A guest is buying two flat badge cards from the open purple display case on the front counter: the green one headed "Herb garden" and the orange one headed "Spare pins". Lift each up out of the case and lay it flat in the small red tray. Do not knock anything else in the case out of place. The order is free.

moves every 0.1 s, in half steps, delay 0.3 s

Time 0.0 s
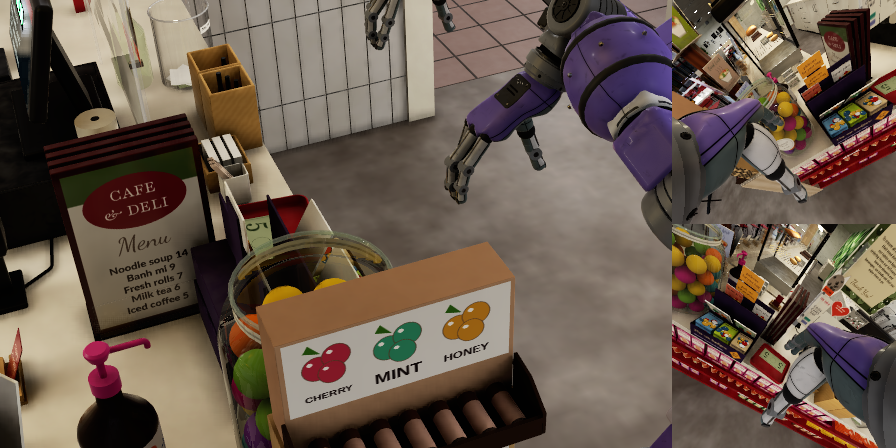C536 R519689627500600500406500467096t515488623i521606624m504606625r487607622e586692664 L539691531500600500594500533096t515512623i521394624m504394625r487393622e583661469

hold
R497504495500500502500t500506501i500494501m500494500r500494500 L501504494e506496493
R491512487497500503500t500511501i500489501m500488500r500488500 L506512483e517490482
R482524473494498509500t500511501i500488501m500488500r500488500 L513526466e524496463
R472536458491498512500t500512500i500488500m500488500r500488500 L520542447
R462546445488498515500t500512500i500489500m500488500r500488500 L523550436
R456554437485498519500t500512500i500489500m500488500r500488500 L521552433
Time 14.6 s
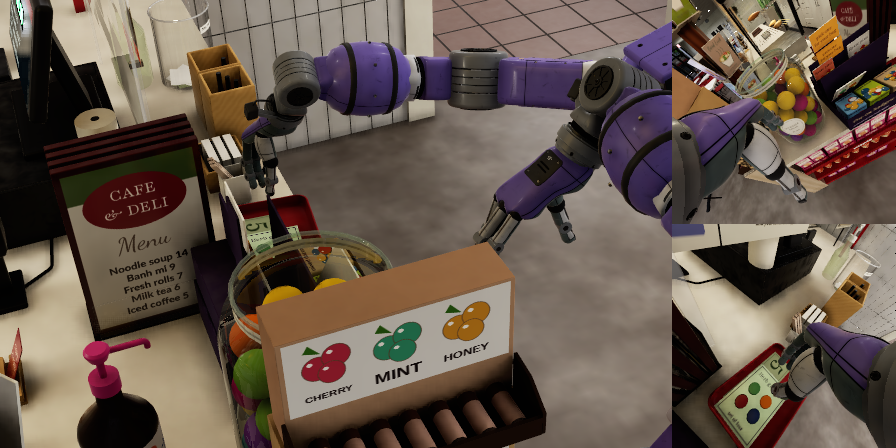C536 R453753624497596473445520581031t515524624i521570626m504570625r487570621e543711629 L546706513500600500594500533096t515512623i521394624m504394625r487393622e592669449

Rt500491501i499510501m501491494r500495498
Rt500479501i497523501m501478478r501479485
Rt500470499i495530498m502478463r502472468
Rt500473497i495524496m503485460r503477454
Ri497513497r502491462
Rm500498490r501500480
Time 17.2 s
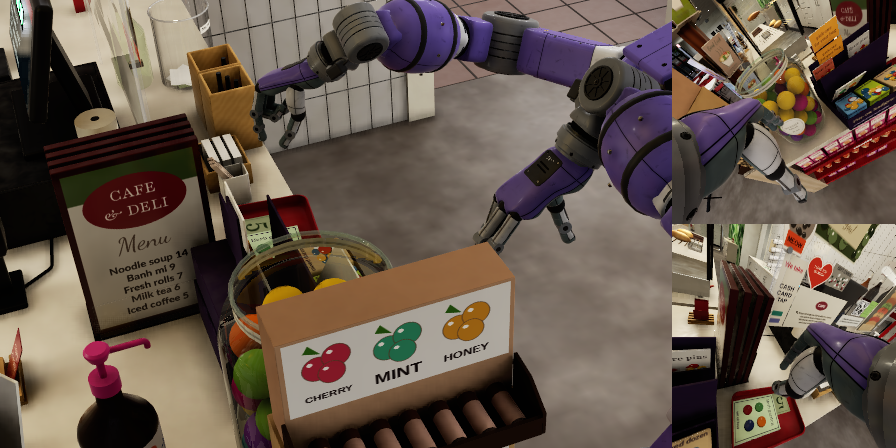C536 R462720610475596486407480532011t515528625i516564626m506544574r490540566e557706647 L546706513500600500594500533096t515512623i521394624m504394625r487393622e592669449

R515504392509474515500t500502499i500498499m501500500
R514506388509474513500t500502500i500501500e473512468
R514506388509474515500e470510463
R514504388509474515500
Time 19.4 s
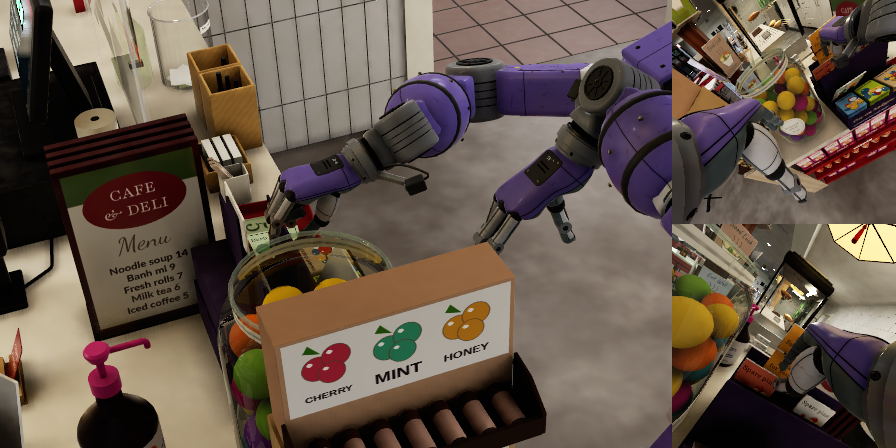C536 R469723544453587483418450471006t515532624i516562626m507544574r490540566e542715626 L546706513500600500594500533096t515512623i521394624m504394625r487393622e592669449

R489520487
R494518492
R497514497
R498512500
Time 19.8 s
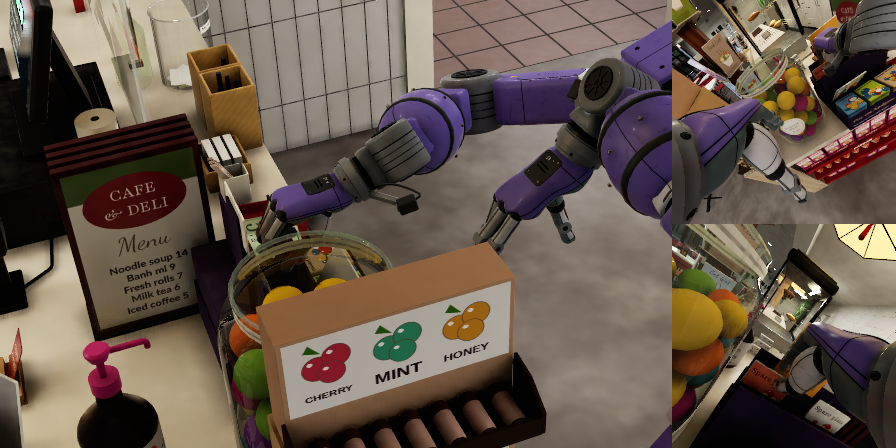C536 R466728539453587483418450471006t515532624i516562626m507544574r490540566e540717621 L546706513500600500594500533096t515512623i521394624m504394625r487393622e592669449

R504508501
R507504504
R511502505
R511500505i500499500
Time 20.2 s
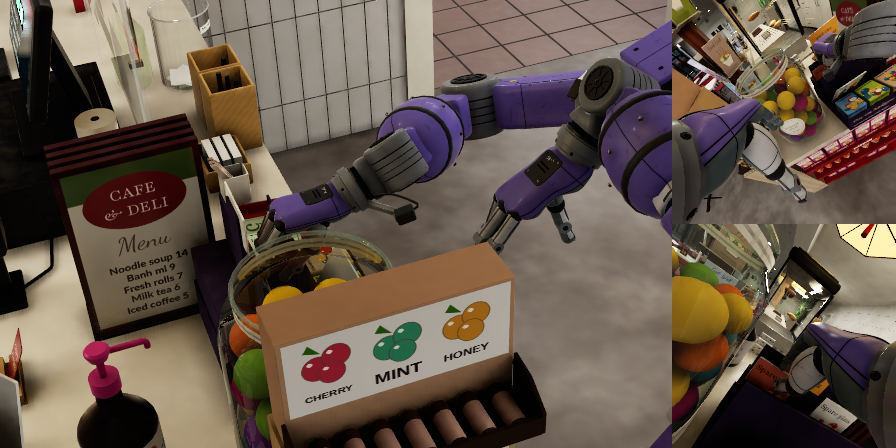C536 R466731538453587483418450471006t515532624i516562626m507544574r490540566e540719620 L546706513500600500594500533096t515512623i521394624m504394625r487393622e592669449

R507496504
R504492501
R502490500
hold
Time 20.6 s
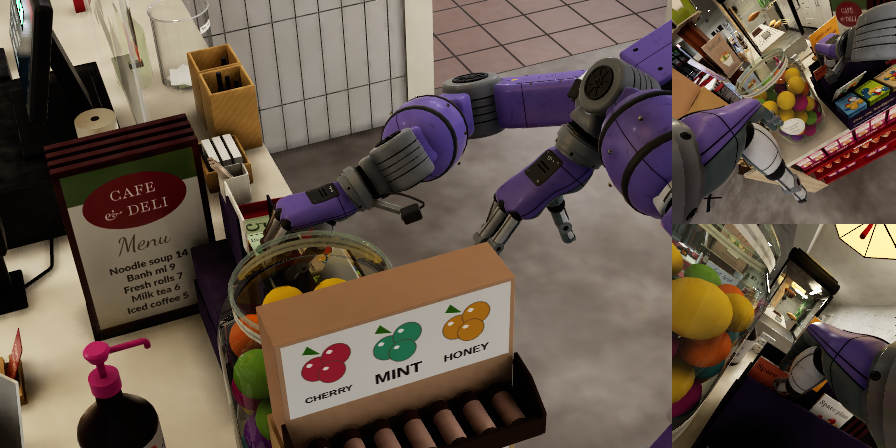C536 R468731539453587483419450471006t515532625i516562626m507544574r490540566e541719621 L546706513500600500594500533096t515512623i521394624m504394625r487393622e592669449

hold
R500498498
hold
hold
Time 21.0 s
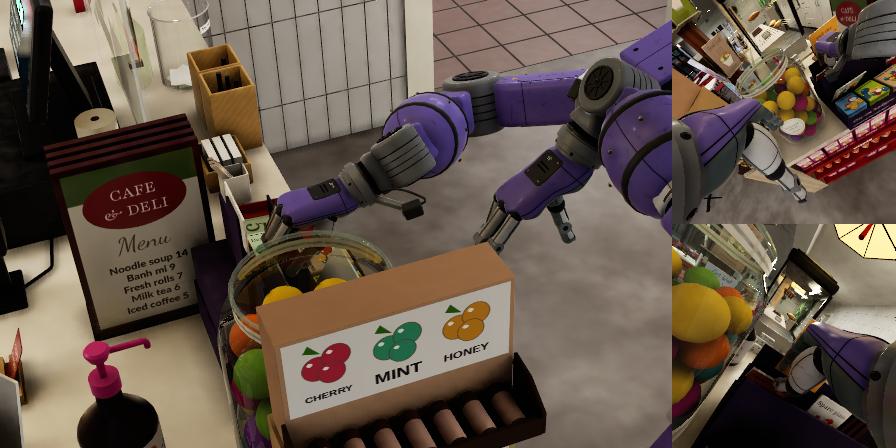C536 R468730539453587483418450471006t515532625i516562626m507544574r490540566e541719622 L546706513500600500594500533096t515512623i521394624m504394625r487393622e592669449

hold
R500502500503500488500
R498504500508500477500
R496506499510500469500e484470475
R495510497510500469500
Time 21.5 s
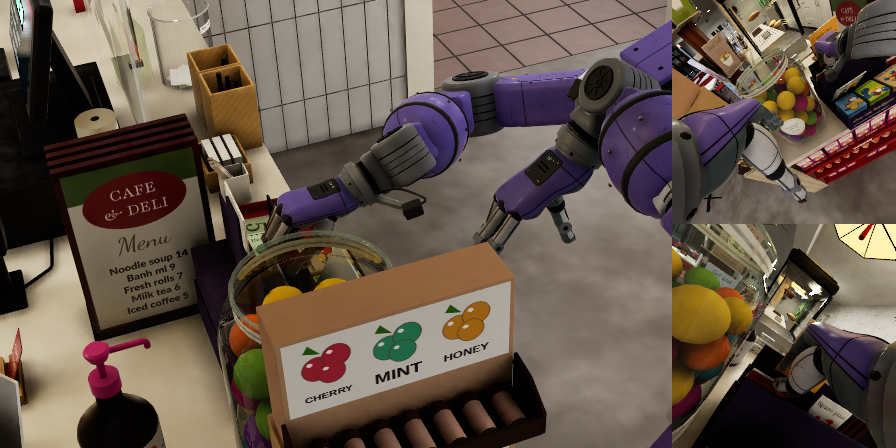C536 R468729539453587483418450471006t515532625i516562626m507544574r490540566e541719621 L546706513500600500594500533096t515512623i521394624m504394625r487393622e592669449

R495512497507500479500
R494518499
R494516499
R496514499500500498500
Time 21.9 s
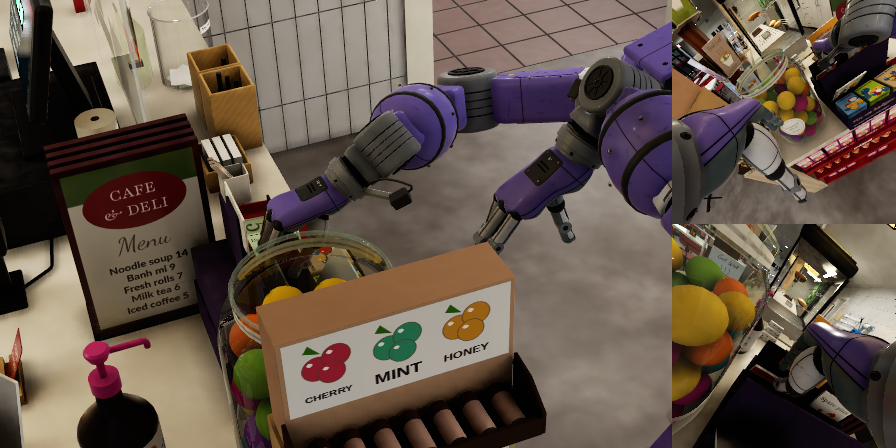C536 R468731539470595489411468468006t515532625i516562626m507544574r490540566e538714617 L546706513500600500594500533096t515512623i521394624m504394625r487393622e592669449

R498508500
R500506500500500500500m499500500
Rt500498500
hold
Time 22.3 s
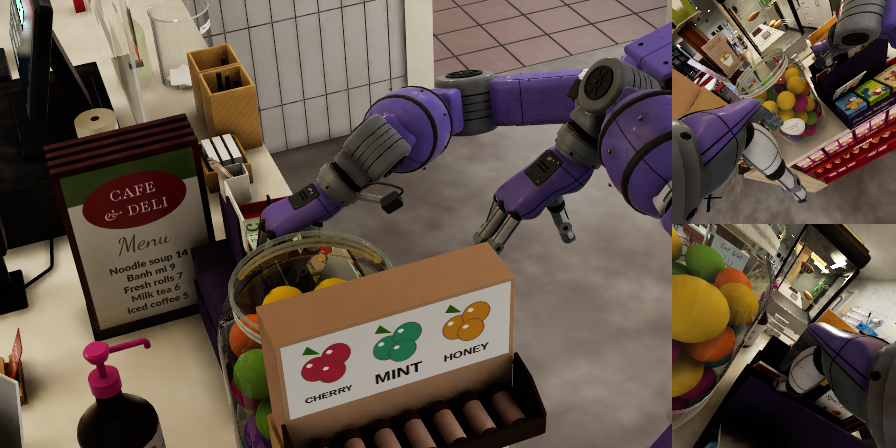C536 R467734538474596490409472468005t515533624i516562626m507544574r490540566e538714615 L546706513500600500594500533096t515512623i521394624m504394625r487393622e592669449

Rt500501501i500497500
Rt499503501i500494500
hold
Rt500506500i501494500
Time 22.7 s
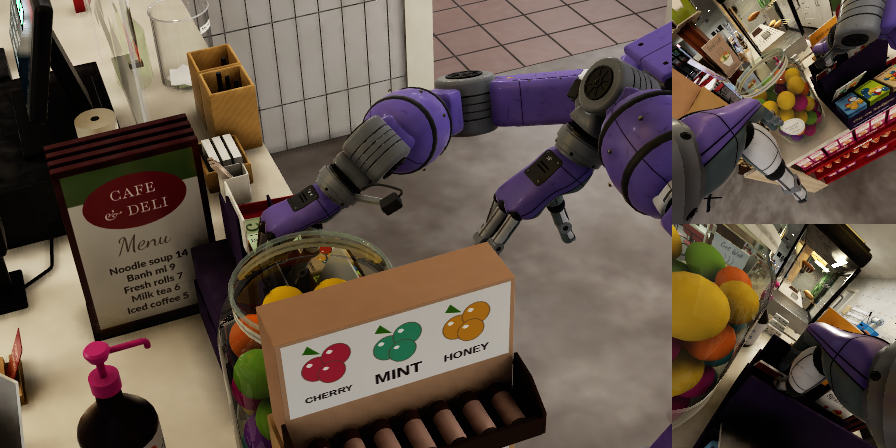C536 R467734538474596491409473468003t515534624i516562626m506543574r490540566e538714615 L546706513500600500594500533096t515512623i521394624m504394625r487393622e592669449

Rt500506500i501494500
Rt500504499i500497499
Rt501505497i501493497m500500499r500500499
R498500500t501510496i502490496m501500497r500500497
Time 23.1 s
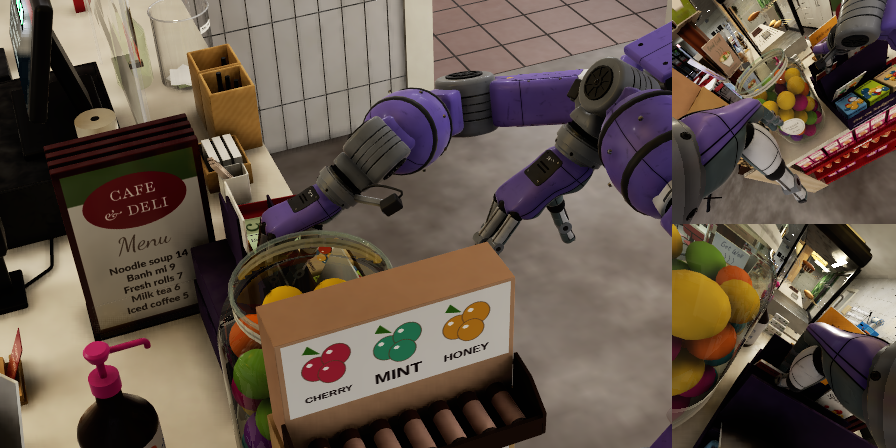C536 R467735538474596491409473468000t515538625i516556626m506543574r490540566e538714615 L546706513500600500594500533096t515512623i521394624m504394625r487393622e592669449

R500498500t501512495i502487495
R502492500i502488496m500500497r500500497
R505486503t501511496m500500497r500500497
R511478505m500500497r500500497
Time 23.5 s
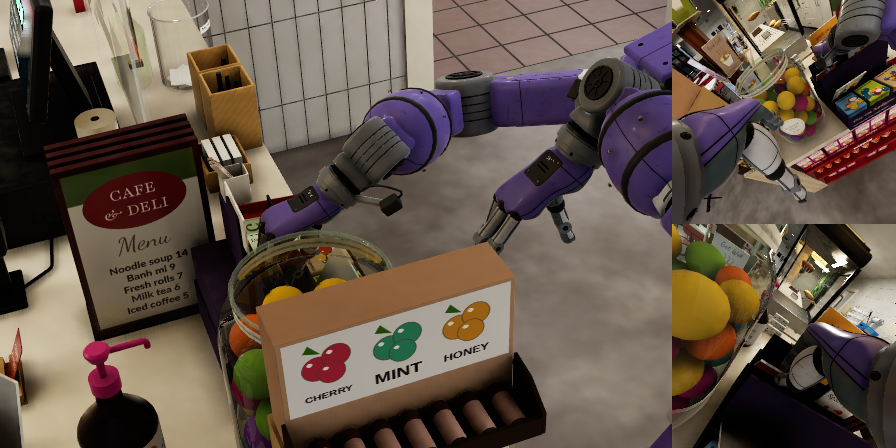C536 R467735538474596491409472468000t515539624i517555626m506544572r490540564e538714615 L546706513500600500594500533096t515512623i521394624m504394625r487393622e592669449

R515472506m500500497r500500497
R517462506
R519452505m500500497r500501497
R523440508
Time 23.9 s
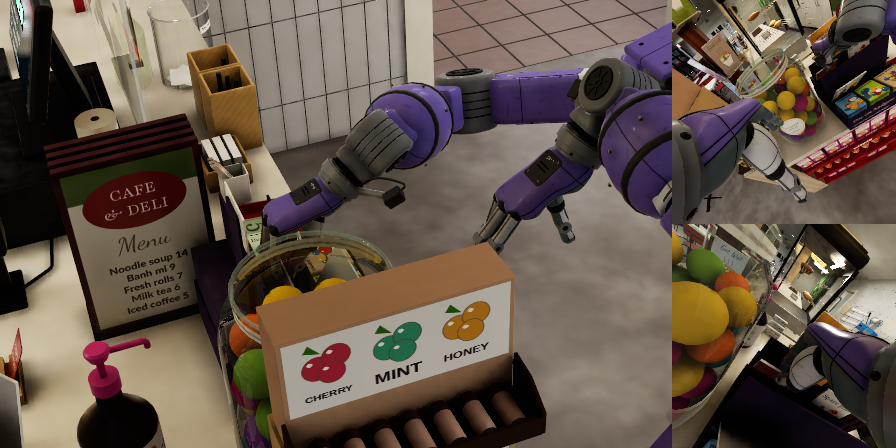C536 R468731539474596490410472468000t515540624i516554626m506544568r490540561e538714615 L546706513500600500594500533096t515512623i521394624m504394625r487393622e592669449

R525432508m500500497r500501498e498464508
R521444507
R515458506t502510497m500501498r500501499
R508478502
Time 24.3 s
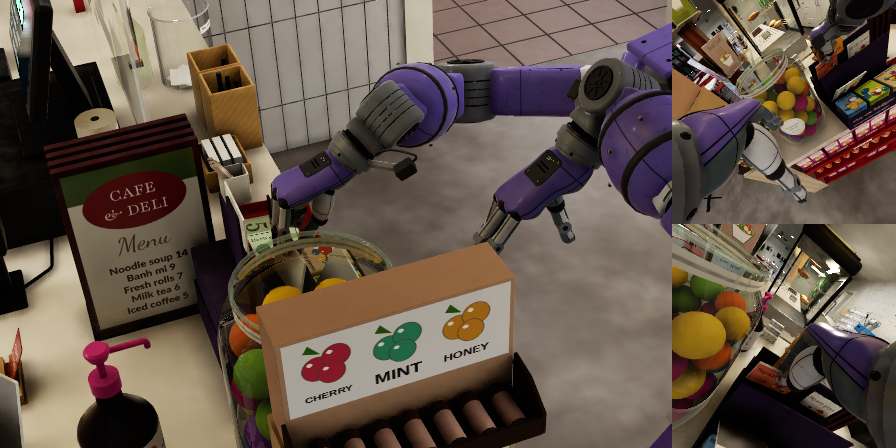C536 R473721541474596490410472468000t515540624i517554626m506544565r490541558e538710617 L546706513500600500594500533096t515512623i521394624m504394625r487393622e592669449

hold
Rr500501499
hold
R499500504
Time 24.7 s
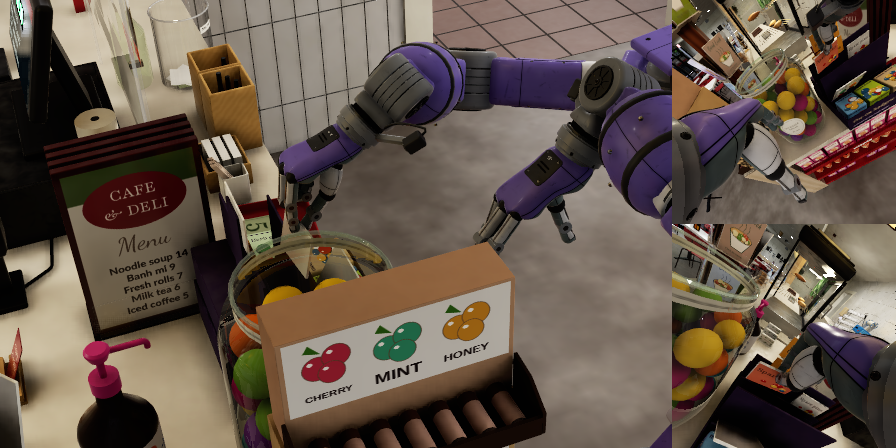C536 R475713541474596491409472468000t515540624i517554626m506545563r490542557e537705618 L546706513500600500594500533096t515512623i521394624m504394625r487393622e592669449

R495500519500500498500
R492502541503502497500
R486502571503502495500
R481504596504504493500
R478504610504504491500
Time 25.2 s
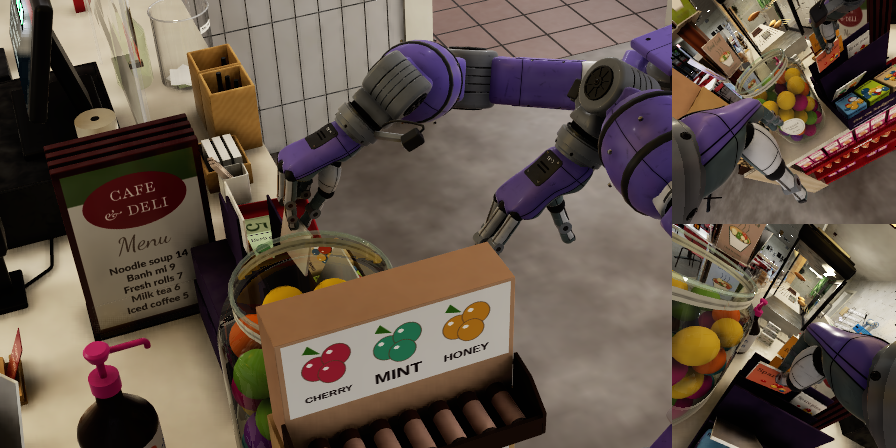C536 R475713544475596491409473468000t515540624i517554626m506545563r490543556e538705618 L546706512500600500594500533096t515512623i521394624m504394625r487393622e592669449

R477504614504504491500e531490555
R478504612504504491500
R478502612504504491500
R478504612507504489500
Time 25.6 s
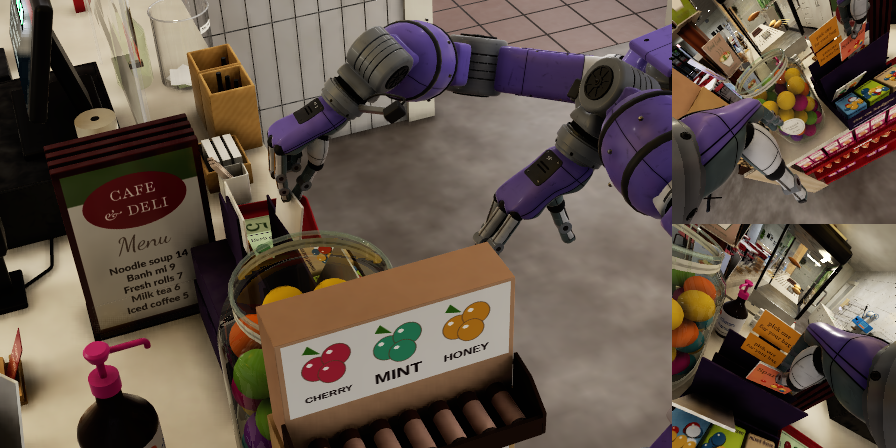C536 R471714563480598494407479469000t515540624i517554626m506545563r490543556e542705628 L546706513500600500594500533096t515512623i521394624m504394625r487393622e592669449

R476504609506504491500
R478510610506506491500
R481520605507506489500
R488542596508508484500
